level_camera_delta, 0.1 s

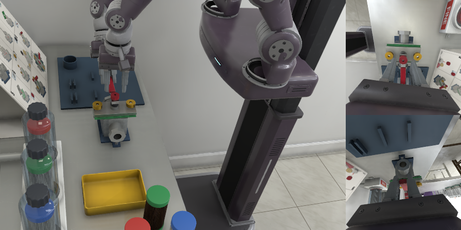R -101 733 989, 18 78 -60, 96 1 30, 23. L -70 676 886, 0 100 0, -99 0 -11, 38. Base. Camera 1698, 9 65 76, 99 -14 0

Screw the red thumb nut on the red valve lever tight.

R500500500 L500500500500500500500 B500500500
